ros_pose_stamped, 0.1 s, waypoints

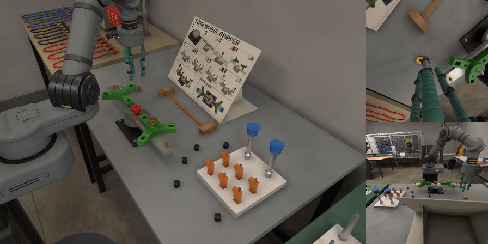R 518 292 949, -1 0 -100, -3 -100 0, 45. Base. Camera 106 -686 1523, 43 65 -63, 83 -56 0
pose: {position: {x: 0.5182, y: 0.2919, z: 0.9492}, orientation: {x: 1.000, y: -0.017, z: -0.004, w: 0.002}}
gripper: {position: 0.0448}
base: {forward: 0.0000, left: 0.0000, turn_left: 0.000}

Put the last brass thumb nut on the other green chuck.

pose: {position: {x: 0.5272, y: 0.3181, z: 0.8906}, orientation: {x: 0.991, y: 0.131, z: 0.003, w: -0.001}}
